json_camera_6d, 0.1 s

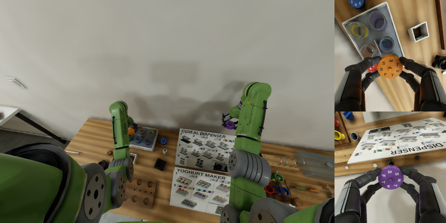R 377 77 666, 0 64 77, -96 -22 18, 39, tips 19 -26 146, 18 29 146, -18 29 146, -18 -26 146. L -265 145 804, 0 64 77, -56 64 -53, 38, tips 18 26 146, 18 -27 146, -18 -29 146, -18 28 146. Base. Camera 882, 0 -64 -77
{"right": {"position": [0.377, 0.077, 0.666], "rotation": [-0.290, 0.739, -0.608, -0.957, -0.224, 0.184], "gripper": 0.039, "thumb": [0.019, -0.026, 0.146], "index": [0.018, 0.029, 0.146], "middle": [-0.018, 0.029, 0.146], "ring": [-0.018, -0.026, 0.146]}, "left": {"position": [-0.265, 0.145, 0.804], "rotation": [0.829, 0.428, -0.359, -0.559, 0.637, -0.532], "gripper": 0.038, "thumb": [0.018, 0.026, 0.146], "index": [0.018, -0.027, 0.146], "middle": [-0.018, -0.029, 0.146], "ring": [-0.018, 0.028, 0.146]}, "base": [0.000, 0.000, 0.000]}

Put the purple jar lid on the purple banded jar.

{"right": {"position": [0.377, 0.077, 0.666], "rotation": [-0.290, 0.739, -0.608, -0.957, -0.224, 0.184], "gripper": 0.024, "thumb": [0.019, 0.004, 0.132], "index": [0.021, -0.014, 0.126], "middle": [-0.015, -0.014, 0.125], "ring": [-0.015, 0.015, 0.125]}, "left": {"position": [-0.262, 0.145, 0.806], "rotation": [0.839, 0.417, -0.350, -0.544, 0.643, -0.539], "gripper": 0.023, "thumb": [0.017, -0.004, 0.133], "index": [0.023, 0.015, 0.125], "middle": [-0.013, 0.014, 0.127], "ring": [-0.013, -0.014, 0.126]}, "base": [0.000, 0.000, 0.000]}
